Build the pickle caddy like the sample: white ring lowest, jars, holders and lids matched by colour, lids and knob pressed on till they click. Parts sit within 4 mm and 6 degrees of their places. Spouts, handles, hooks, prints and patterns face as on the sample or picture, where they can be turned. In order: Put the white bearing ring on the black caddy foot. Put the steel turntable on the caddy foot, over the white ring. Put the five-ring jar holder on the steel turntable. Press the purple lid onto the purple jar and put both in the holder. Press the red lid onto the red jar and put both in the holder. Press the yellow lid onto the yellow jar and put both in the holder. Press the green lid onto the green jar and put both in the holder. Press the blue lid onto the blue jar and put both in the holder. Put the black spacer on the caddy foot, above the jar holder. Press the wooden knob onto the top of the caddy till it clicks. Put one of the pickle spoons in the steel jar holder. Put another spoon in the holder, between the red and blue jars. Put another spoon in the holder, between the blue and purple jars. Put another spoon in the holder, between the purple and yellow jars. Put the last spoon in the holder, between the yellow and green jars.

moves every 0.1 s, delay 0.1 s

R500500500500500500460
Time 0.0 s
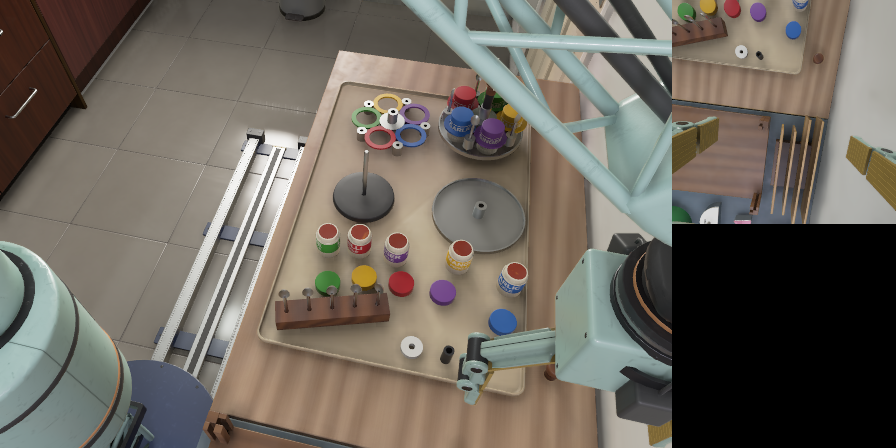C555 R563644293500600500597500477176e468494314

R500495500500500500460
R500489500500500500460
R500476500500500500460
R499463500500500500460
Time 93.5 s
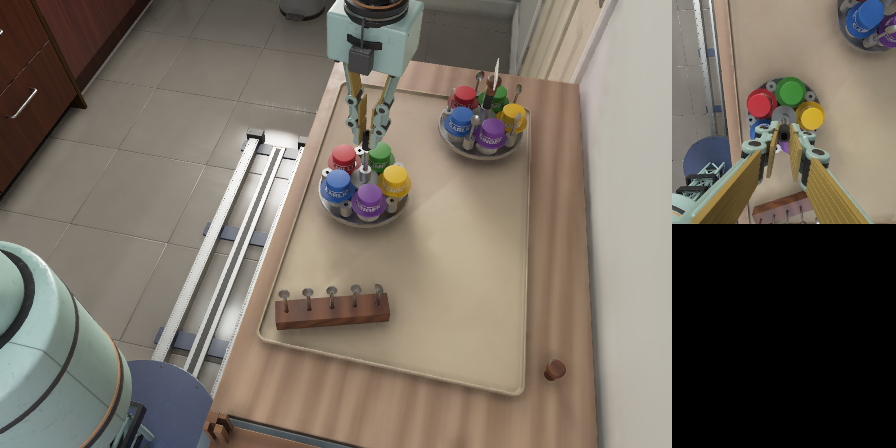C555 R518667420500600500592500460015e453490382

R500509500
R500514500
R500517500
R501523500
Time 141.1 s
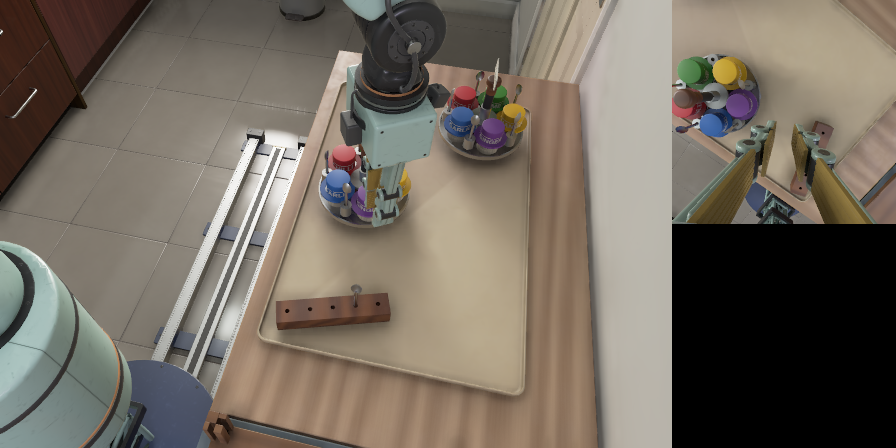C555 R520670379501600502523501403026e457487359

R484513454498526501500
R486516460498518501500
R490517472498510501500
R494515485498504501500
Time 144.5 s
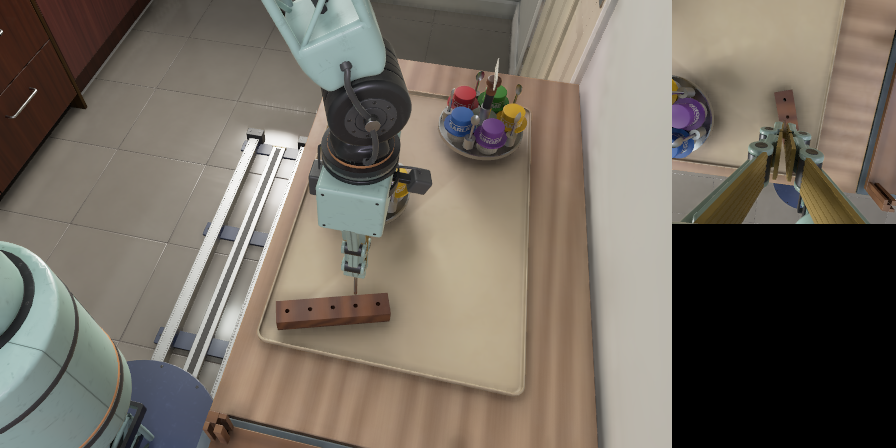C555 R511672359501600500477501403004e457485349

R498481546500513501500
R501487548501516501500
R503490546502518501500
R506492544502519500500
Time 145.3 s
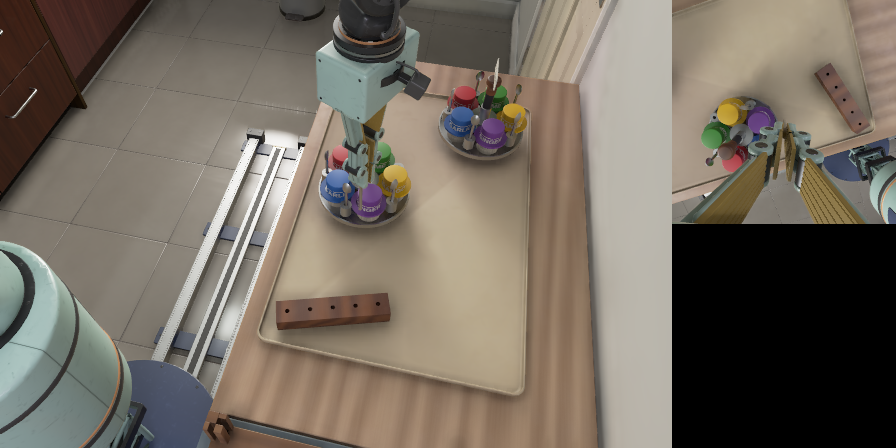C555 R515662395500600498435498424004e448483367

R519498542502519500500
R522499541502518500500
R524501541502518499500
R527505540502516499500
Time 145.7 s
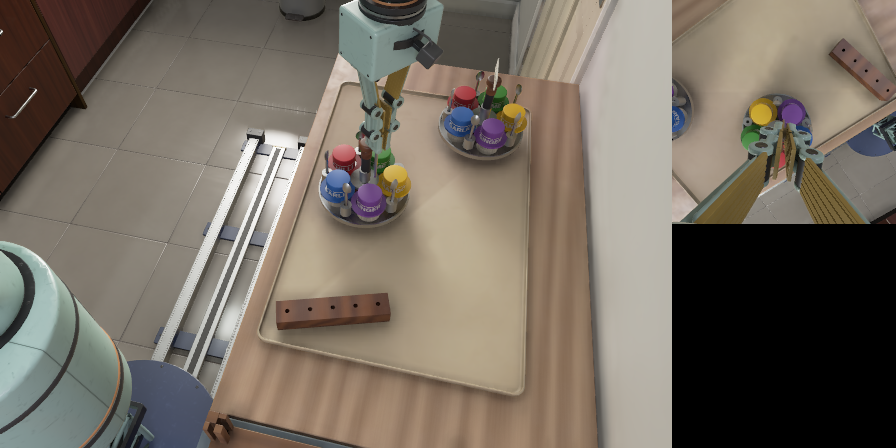C555 R523661413499600498417498444004e452488376

R529511538502512499500
R525518528502507499500
R517523518502504498500
R508522508
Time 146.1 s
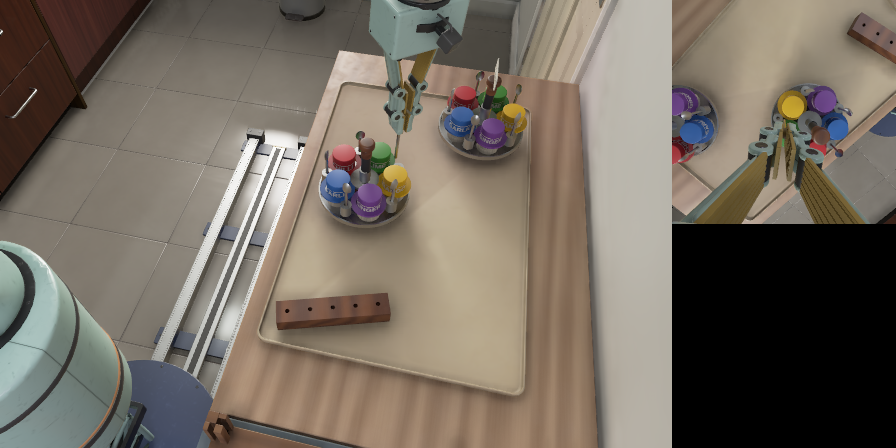C555 R534666427498600498409498458004e461497386

R502517502
R500509499
hold
hold
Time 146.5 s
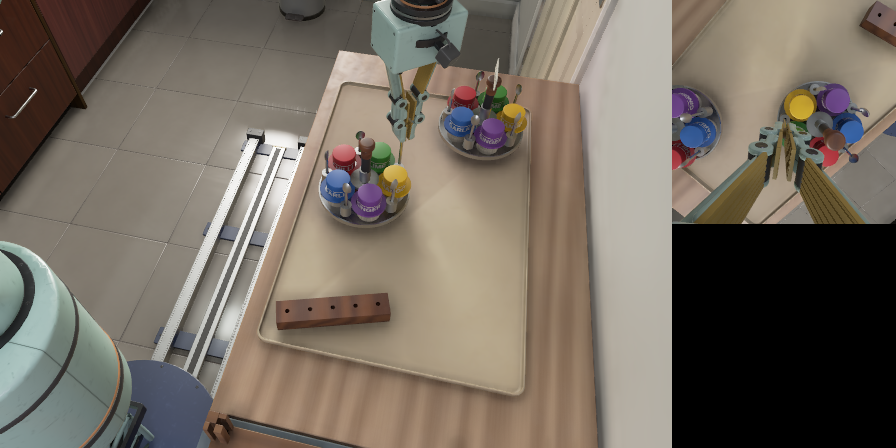C555 R535671428500600500409500459004e465500388

hold
R500504499
R500508499500501500500
R500511500
R500512500
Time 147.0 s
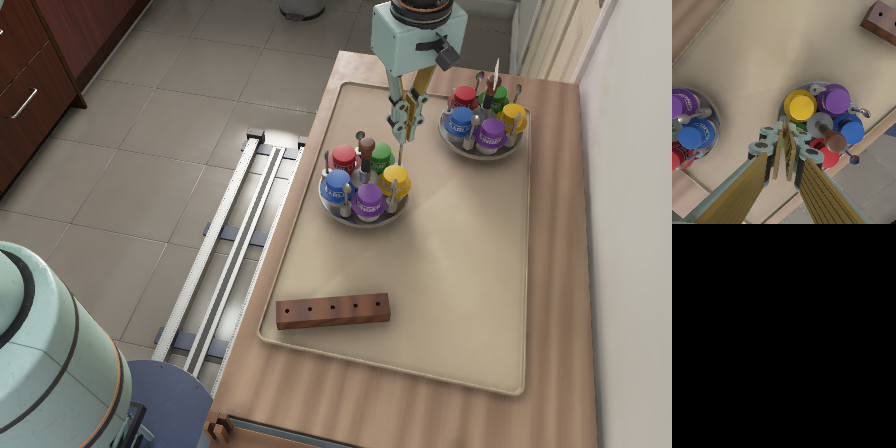C555 R535673427500600500409500459004e466501388

R500515500
R500518500
R500515500
R500510500
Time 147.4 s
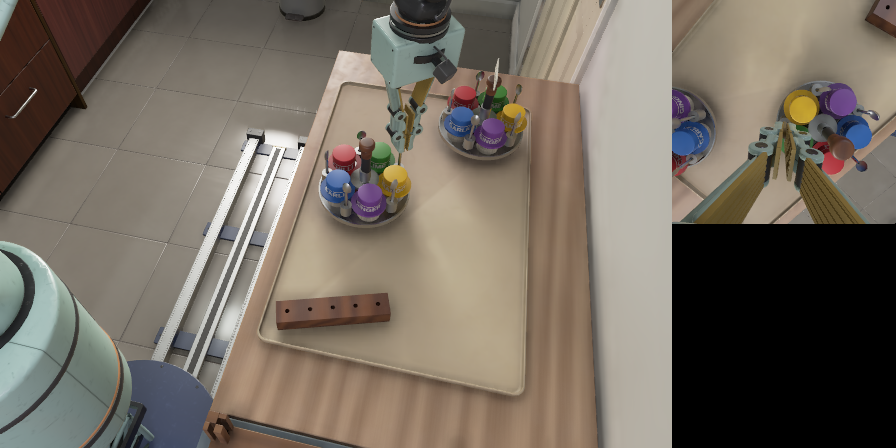C555 R535679428500600500408500460004e469504390

R500504500500500500500
hold
R500500500
hold
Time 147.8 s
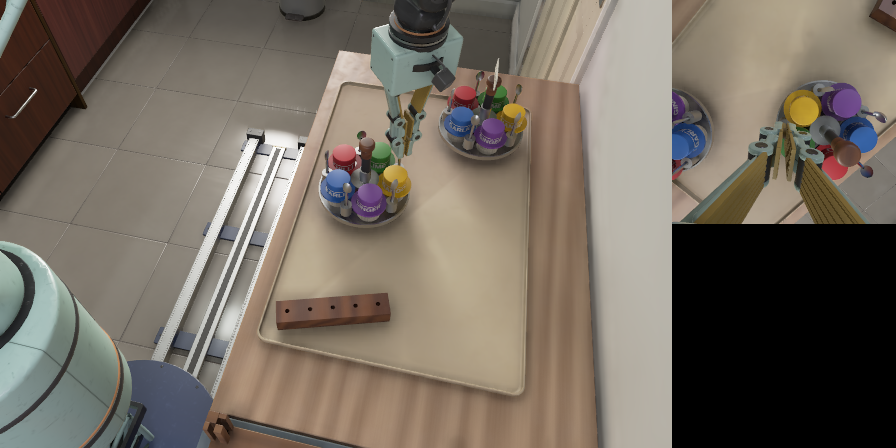C555 R535682428500600500408500460004e470506391

R500500500500500500513
hold
hold
hold
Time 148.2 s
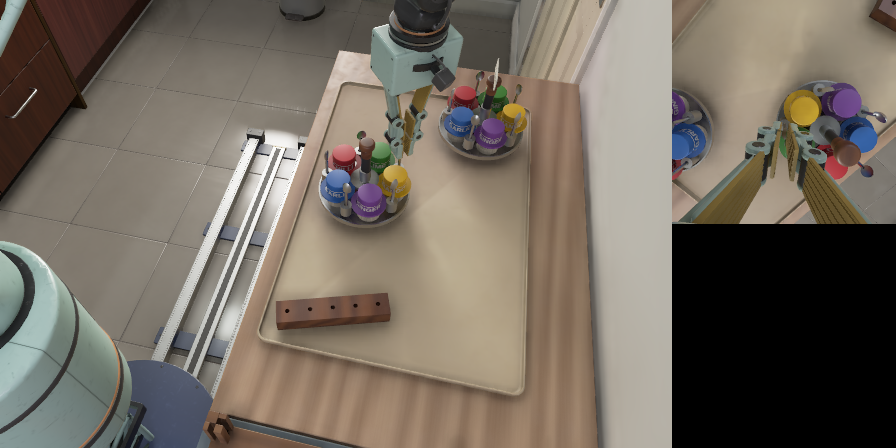C555 R535682428500600500408500460016e470506391

hold
hold
hold
R500495500
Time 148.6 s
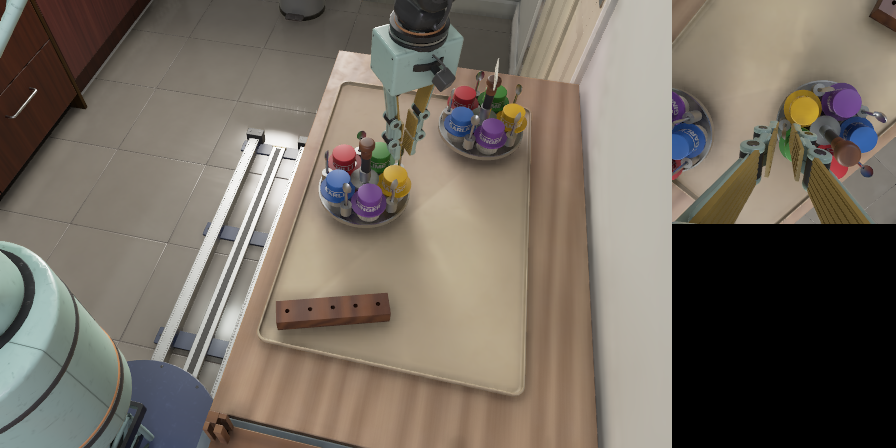C555 R535682428500600500408500460019e470506391

R500489500
R500476500
R500465500
R500458500
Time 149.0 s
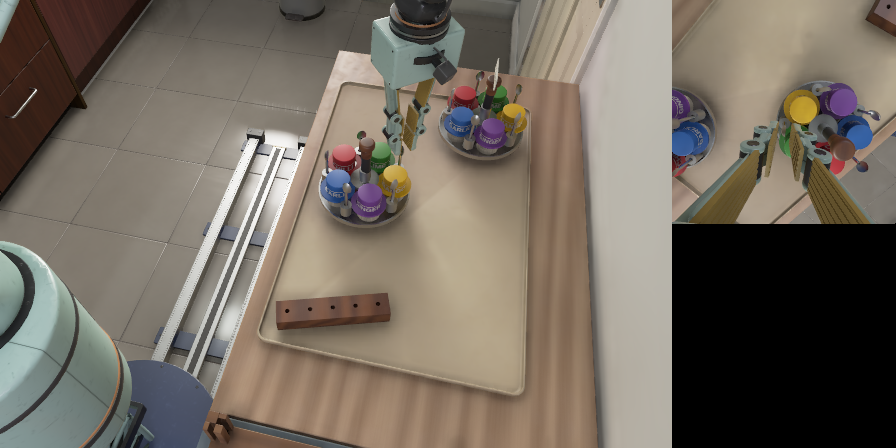C555 R535679428500600500408500460019e468503389

R500458500
R500468500
R500479500
R500491500
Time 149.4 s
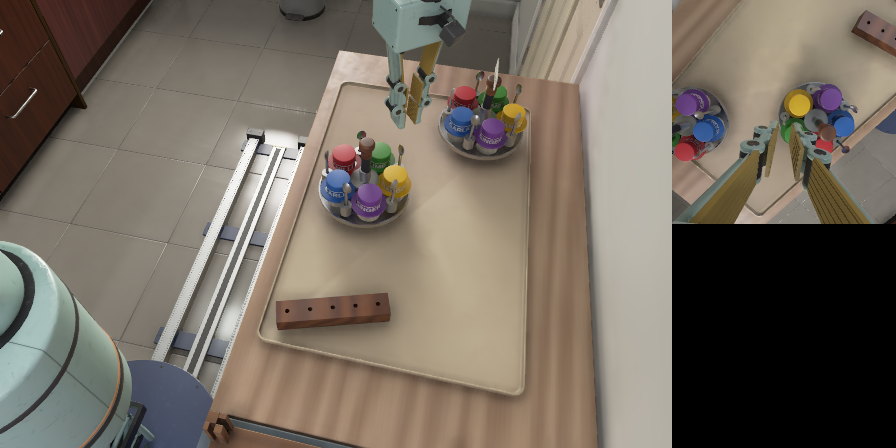C555 R535660427501600500408501460019e459495385

R500497500
hold
hold
hold
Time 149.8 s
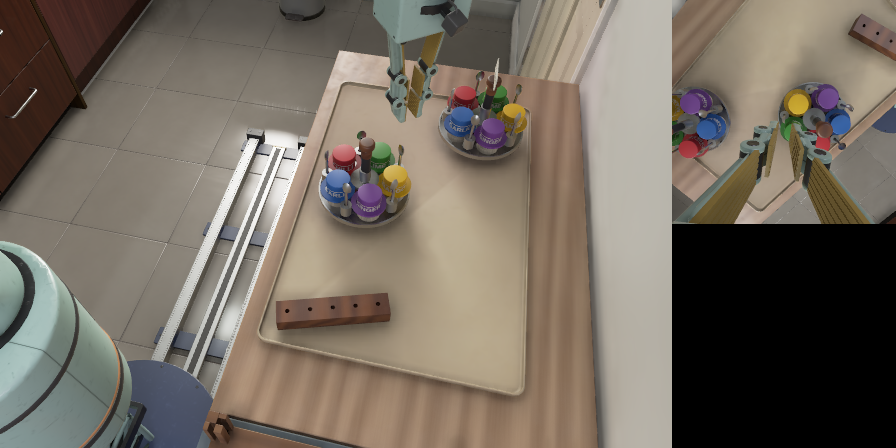C555 R535658427500600500408500460019e458494384

hold
hold
hold
hold
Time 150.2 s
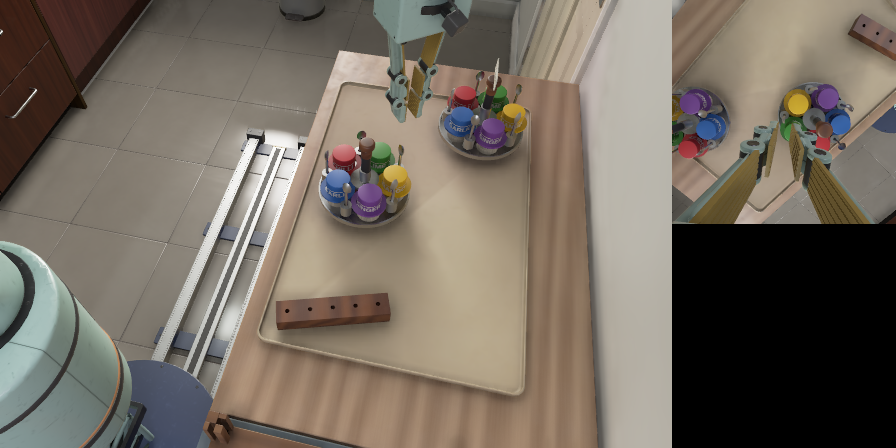C555 R535658427500600500408500460019e458494384

hold
hold
hold
hold
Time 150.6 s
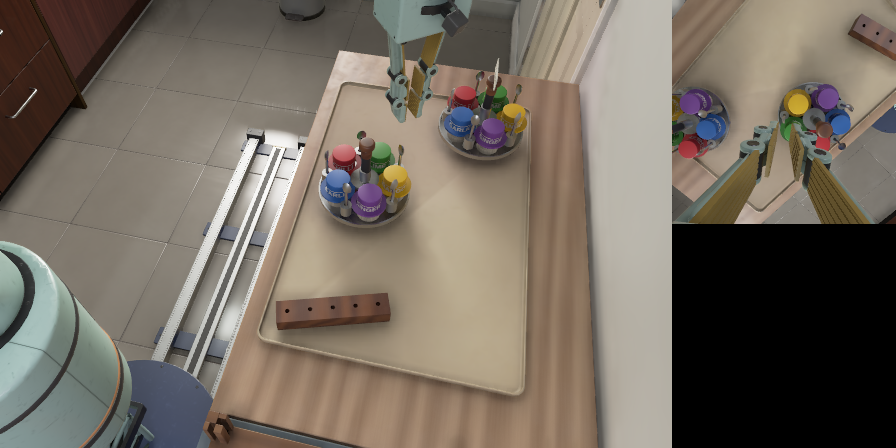C555 R535658427500600500408500460019e458494384

done
